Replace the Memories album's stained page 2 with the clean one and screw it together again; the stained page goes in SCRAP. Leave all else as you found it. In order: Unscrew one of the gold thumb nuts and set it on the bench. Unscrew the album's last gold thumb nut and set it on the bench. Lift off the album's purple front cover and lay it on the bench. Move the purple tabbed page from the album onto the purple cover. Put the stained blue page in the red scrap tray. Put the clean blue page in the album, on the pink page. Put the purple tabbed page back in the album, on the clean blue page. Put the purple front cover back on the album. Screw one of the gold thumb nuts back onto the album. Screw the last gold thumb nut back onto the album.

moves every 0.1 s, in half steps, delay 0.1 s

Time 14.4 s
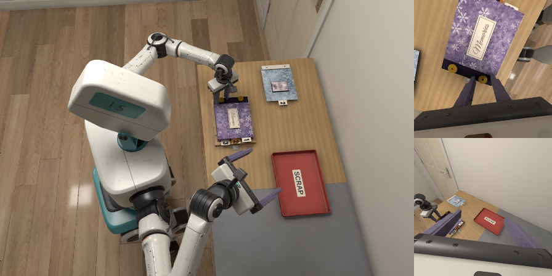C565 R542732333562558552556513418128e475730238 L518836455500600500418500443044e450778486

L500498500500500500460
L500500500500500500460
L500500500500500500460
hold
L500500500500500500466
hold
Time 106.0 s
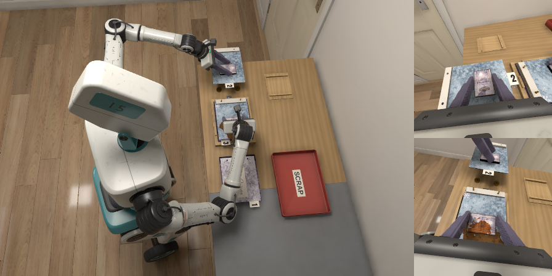C565 R532837432493577564600501509079e517816323 L528827494569572506508500400055e407769495

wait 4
R500492500
R500484500
R500476500
R500472500
R500470500
R500472500
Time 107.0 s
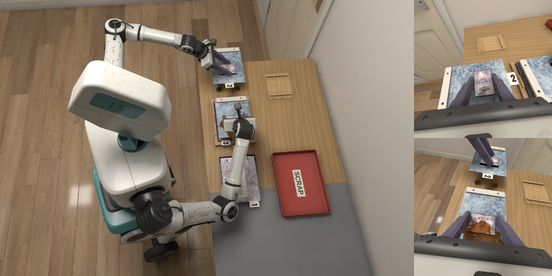C565 R532832432493577564600501509079e519813324 L528827494569572506508500400055e407769495

R500484500
R500494500
hold
hold
R521500480
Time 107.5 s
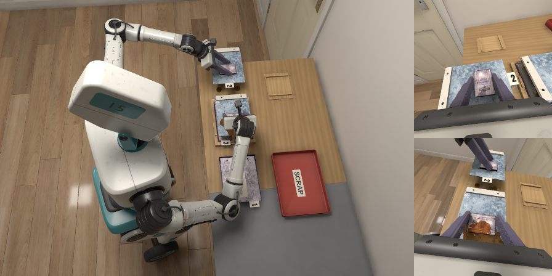C565 R532829432493577564600501509079e519812325 L528827494569572506508500400055e407769495

R541500458e507504467 L500500496
R556500439e508504455 L502498474
R566500428 L504496448
R571500426 L507496424
R572500427 L509500407
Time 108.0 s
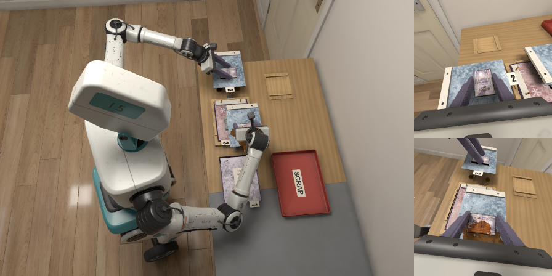C565 R547829416493576564600501510079e522811312 L529827484569572506508500400055e409769495

R571500426 L510500400
R571500426 L510500400e550504500
R571500426 L510500400
R571500426 L508500400
R571500426 L508500400
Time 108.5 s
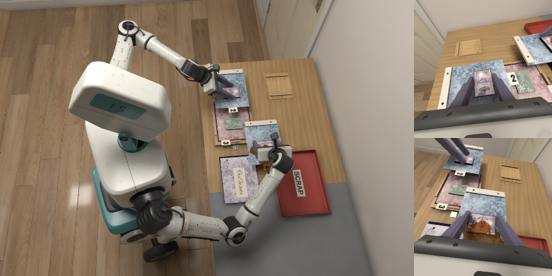C565 R567829395493576564600501510079e526807300 L532827456569572506508500400055e424772495

R571502426e507480478 L510500400
R571502426500502500500 L510500400
R571502426 L508502405
R571500426 L507508428
R571500426 L503514455
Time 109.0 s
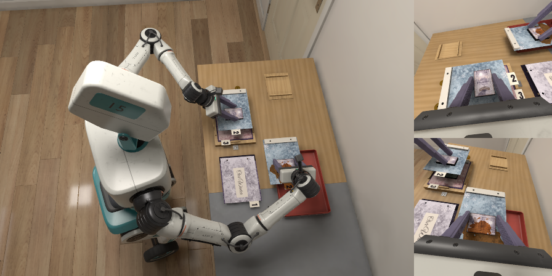C565 R587829374493576565600501509079e529799295 L534828430569572506509500400055e445777488

R569506429 L500518479
R564514434 L502514495
R543530457
R519540481 L498502501
R506528494
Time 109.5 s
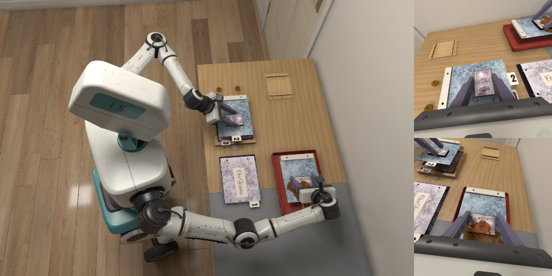C565 R601835360493576565600501509079e533791297 L534831427569572506508500400055e447779487

L500500500
hold
hold
R498518505 L500502500
R498532508 L501504502
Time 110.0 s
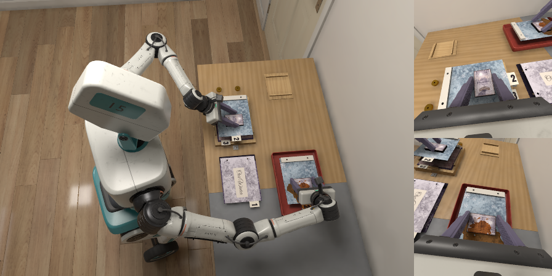C565 R601837360494576564600501509079e533792298 L534831427569572506508500400055e447779487

R499534507 L501510502
R501528502 L498514501
R500522500 L500512500
R500514500 L501508502e502498499
R500506500 L500506500e502496499
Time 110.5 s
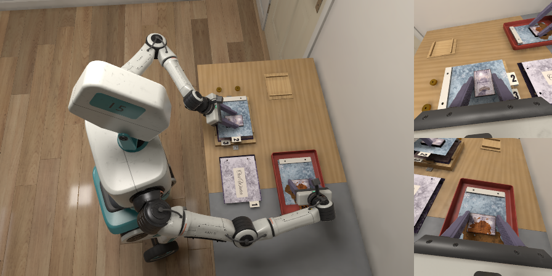C565 R601844361494576564600501509079e532794299 L534834428569572506508500400055e447780487

R500502500 L497506499
L497506499
R500502500498500501517 L500508500
L500506500497498499500
hold
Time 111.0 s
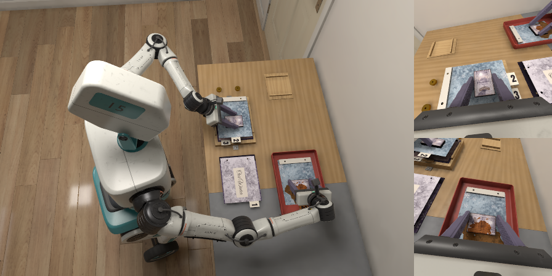C565 R601844361494576564600501509079e532793300 L534834428569572507508501400055e447780487

R500502500500500500500
hold
hold
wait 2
L499496498496500497500
L499490498497500495500
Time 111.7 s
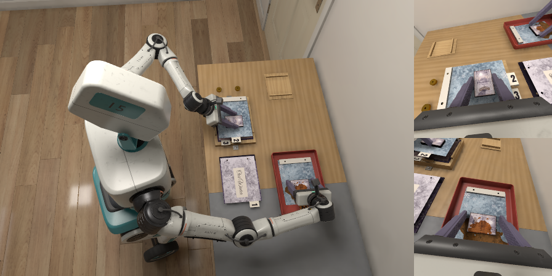C565 R601845361494576564600501509096e532794299 L534834428570571506508501400055e447780487

L500492500
L501500502
L500502500
L498502496
hold
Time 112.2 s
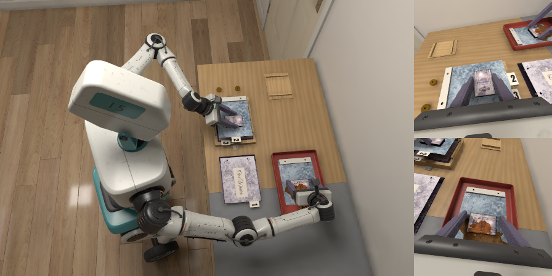C565 R601845361494576564600501509096e532794299 L534834427571570506508500400055e446781487

L502502499
L501502502
L497502504
L497504504
L500506500
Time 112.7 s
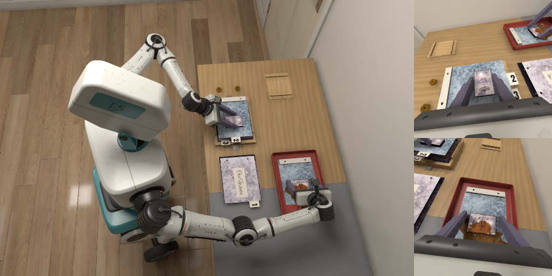C565 R601845361494576564600501509096e532794299 L534834428571570506508500400055e446781487

L502504499
hold
hold
R495472491 L500508500
R488446482500500500460e496506471 L500518500500500500519
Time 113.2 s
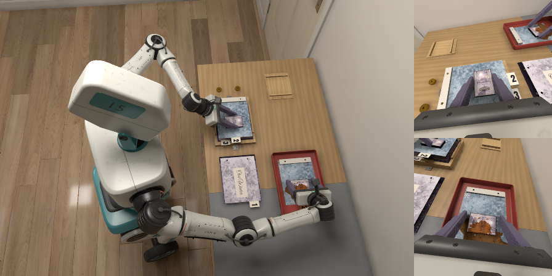C565 R600842360494576564600501509096e532794298 L534836428571570506508500400055e446782487

R463456470500500500460
R436480464503500501460
R418492457
R405498453
R399500452503498501472 L500502500
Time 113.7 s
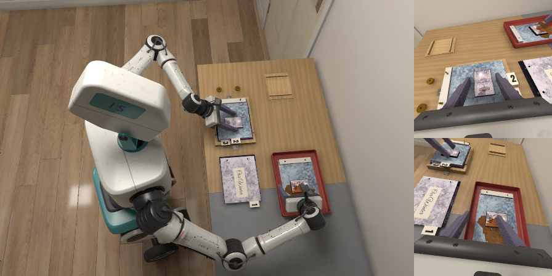C565 R583836350495576565600500508060e520804276 L534837428571570506508500400074e446783487

R398502453504498503500e427526414
R400502453
R400504453
R415506459503498501500 L496480502
R434506470 L488452504500500500540
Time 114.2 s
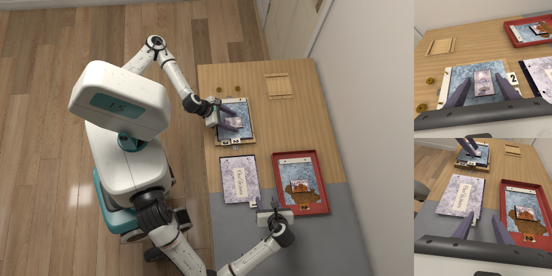C565 R557836337495575566600499508054e500806253 L534836428571570506508500400074e446782487

R458504481 L484444529499500503540e472458520
R483502493 L484452568499500507540e444448527
R497502499 L485464594498500510539e419452532
R500502500501500502500 L485474603498500510500
L486478605499500512500
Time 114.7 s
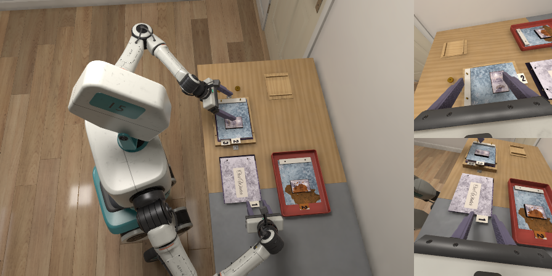C565 R551837335494574567600500509054e495805249 L529824447567574505508499400116e429771494

L486480605499500512500
L487484591500500509500
L489486569502500508500
L495492541
L498498517501498502500
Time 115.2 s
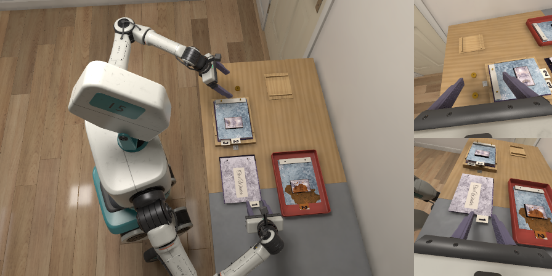C565 R551837335494574567600500509054e495805249 L526820468560580505508500400116e417767495

L499500503
hold
L502500499500500500500
R500512504
R499530512
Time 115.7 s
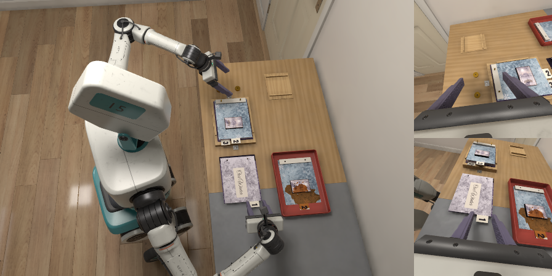C565 R551838335494574567600500509054e495806249 L526819468560580505509500400116e417767495

R499536514
R498532513
R500520509
hold
R500502500
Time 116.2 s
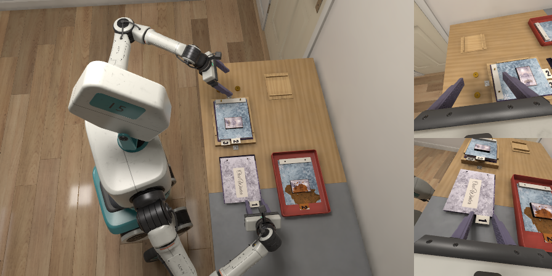C565 R551845338494574567600500509054e494809251 L526820468560580505509500400116e417767495

R499500498500500500460
R500500500500500500460
R500500500500500500460
hold
R500500500500500500460
hold
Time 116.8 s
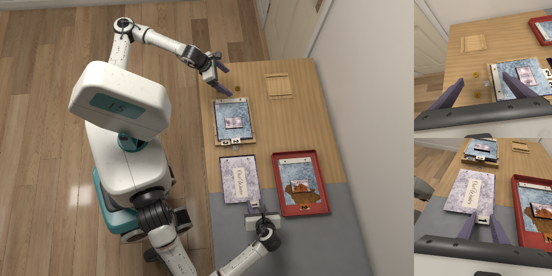C565 R551845338494574567600500509039e494809251 L526820468560580505509500400116e417767495

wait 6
R500484500
R500464500e507492501
R500438504e517486502
R498424517
R496440548
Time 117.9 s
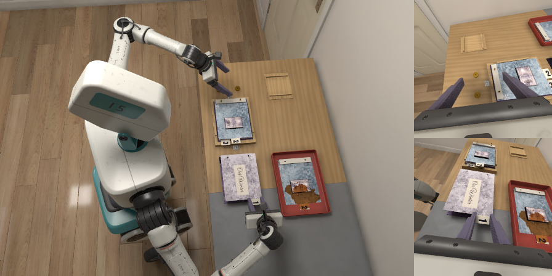C565 R551833340494574567600500509039e498806252 L526820468560580505509500400116e417767495

R493468581
R493486597 L500500500
R492496600
R492500600e537528573
R492500600e534526577
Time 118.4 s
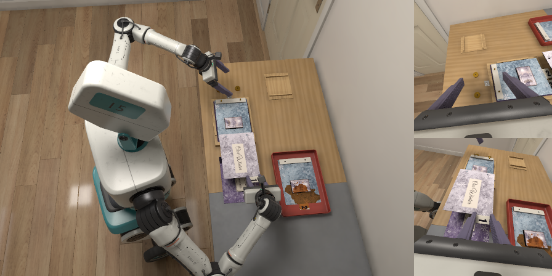C565 R549828365494575566600500509039e510811268 L526819468560580505509500400116e417767495

R490498600e532520578
R492498600
R492500600
R492500600
R491498598
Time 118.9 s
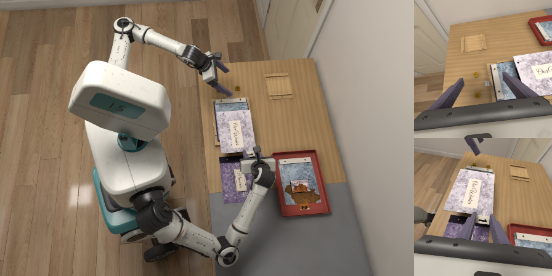C565 R547828393494575566600500509039e519814290 L526819468560580505509500400116e417767495

R493500592
R496512568
R496522539
R497522515
R499516503
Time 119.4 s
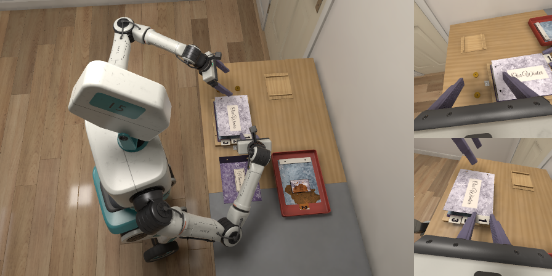C565 R545832409494574567600500509039e520814303 L526819468560580505509500400116e417767495

hold
R502502499
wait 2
R500500500
R500504500
R500510500e492508502
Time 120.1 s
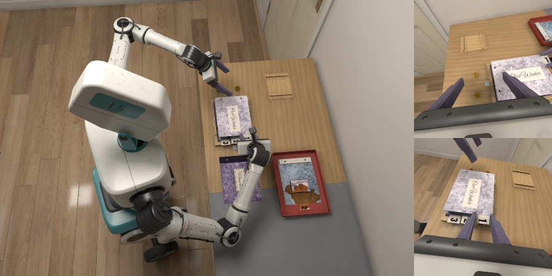C565 R545833409494574567600500509039e520815302 L526820468560580505509500400116e417767495

R500512500
R500512500
R502510499
R499506498
R498506496
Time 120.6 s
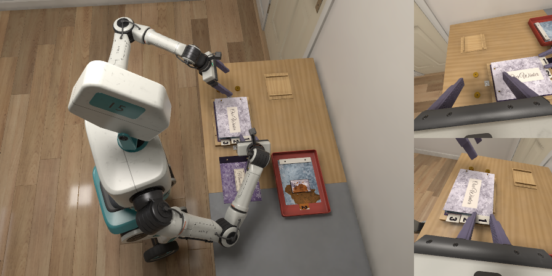C565 R545836409494574567600500509039e518816302 L526820468560580505509500400116e417767495

R500504500
R501504502
hold
hold
R500500500500498500515
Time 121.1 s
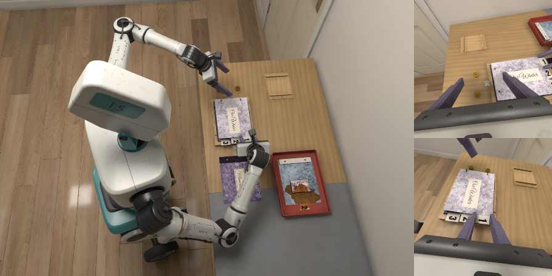C565 R545837409494574567600500509039e518817302 L526820468560580505509500400116e417767495

hold
R500500500500500500500
hold
hold
hold
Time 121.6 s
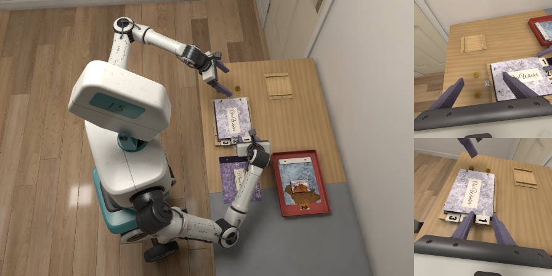C565 R545837409494574567600500509054e518817302 L526820468560580505509500400116e417767495

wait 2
R501476493 L503504471
R501452481 L506506440
R501452452 L509508414501500497500
R502468424 L508510400e564502493
R501480409 L510510395501500497500
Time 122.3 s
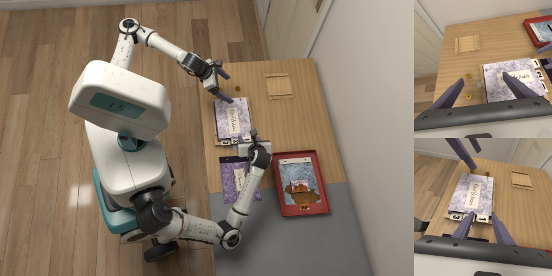C565 R546829401494574567600500509054e520814295 L528821454561579505509500400116e428768494

R500490402 L512508394
R500494402e472496422 L510512395499500498500
R500496402 L510512395
R500498402 L509510393501502497500
R502496402 L511510392500502496500
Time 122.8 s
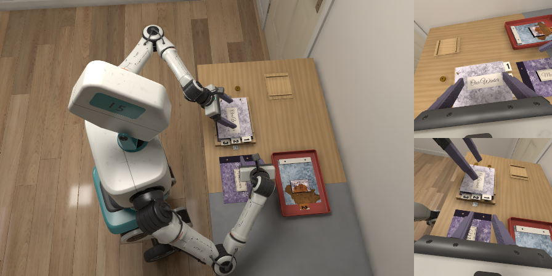C565 R546826374494574567600500509054e512812272 L531824424563578506509500400116e454772484

R502494402 L510512395e590516434
R500496402 L511510397499500498500e587510424
R500496402e456474435 L510510395501500497500e582512416
R501496404498500501500 L509512393501500497500
R501496404 L510516395
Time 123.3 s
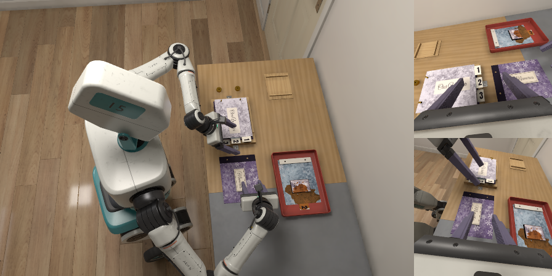C565 R546824347494574567600500509054e500804251 L533827395565576506509500400116e478777462

R501496409 L511524397499500498500
R502496427 L508532400498502496500
R500498448 L509536407500502496500
R499500473 L508532426
L505524445
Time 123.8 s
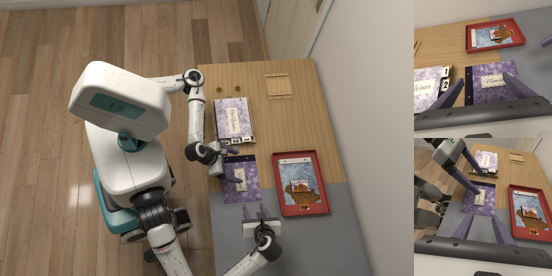C565 R546823327494574567600500509054e491800243 L536835367566574506509501400116e488784437

L502514474
L501504493
hold
hold
L509518500
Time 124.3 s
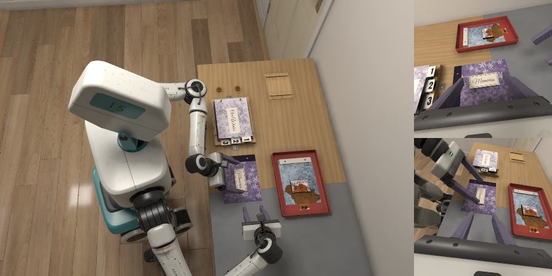C565 R546823327494574567600500509054e491799243 L536837362567574506509500400116e489785433

L517536502
L517538502
L513528502
L506516499
hold
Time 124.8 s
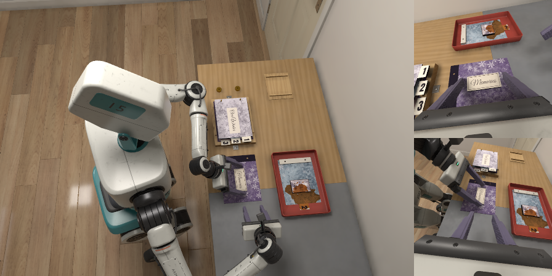C565 R546823327494574567600500509054e491799243 L540845363567574506508500400116e488788433

L500500500
L500500500500500500460
L500500500500500500460
L500500500500500500460
L500498500500500500460
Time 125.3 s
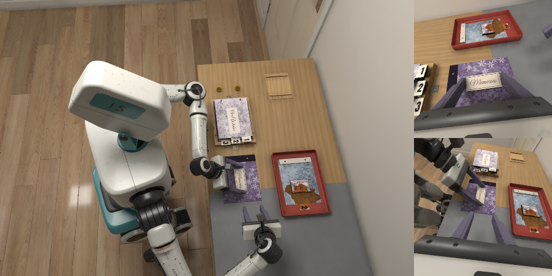C565 R546823327494574567600500509054e491799243 L540845362567574506508500400099e488788433

L500500500500500500490
L500500500500500500490
L500500500500500500490
Le503490501
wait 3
L500482500
